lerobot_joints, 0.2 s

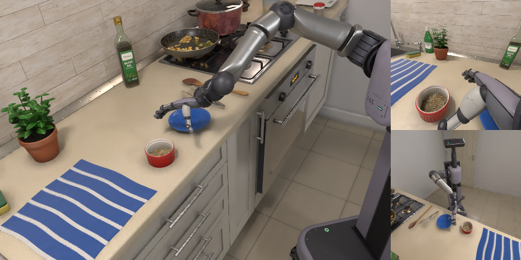R joints 118 29 41 83 52 37 -31, 700 -131 90, 54 44 -72, 66 -75 3, 81, tips 12 -31 89, 18 110 89, 3 111 91, -11 111 87. Torso joints 755. Camera 743 708 695, -11 -79 -60, -98 19 -8
{"j1.pos": 117.9, "j2.pos": 28.6, "j3.pos": 41.2, "j4.pos": 83.3, "j5.pos": 52.0, "j6.pos": 37.3, "j7.pos": -30.8, "grip.pos": 100, "thumb_x.pos": 12.3, "thumb_y.pos": -31.2, "thumb_z.pos": 88.8, "index_x.pos": 17.5, "index_y.pos": 109.8, "index_z.pos": 89.5, "middle_x.pos": 3.1, "middle_y.pos": 110.6, "middle_z.pos": 91.0, "ring_x.pos": -10.7, "ring_y.pos": 110.9, "ring_z.pos": 87.5, "t1.pos": 755.1}

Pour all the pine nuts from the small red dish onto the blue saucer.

{"j1.pos": 115.7, "j2.pos": 26.6, "j3.pos": 41.6, "j4.pos": 80.4, "j5.pos": 52.0, "j6.pos": 36.7, "j7.pos": -30.4, "grip.pos": 100, "thumb_x.pos": 12.4, "thumb_y.pos": -27.2, "thumb_z.pos": 92.7, "index_x.pos": 17.5, "index_y.pos": 104.7, "index_z.pos": 93.5, "middle_x.pos": 3.2, "middle_y.pos": 105.6, "middle_z.pos": 95.0, "ring_x.pos": -10.8, "ring_y.pos": 105.9, "ring_z.pos": 91.5, "t1.pos": 755.1}
